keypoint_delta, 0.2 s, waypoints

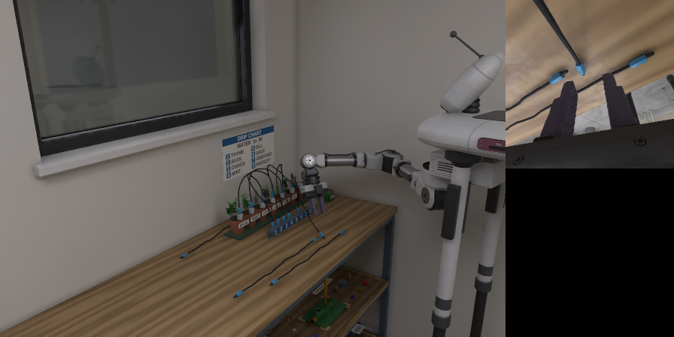R 265 704 1692, 17 92 -36, 90 1 43, 29. Base. Camera 1660, -1 28 96, 100 3 0

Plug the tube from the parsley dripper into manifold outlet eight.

R491534498508478465510478458 B500500500
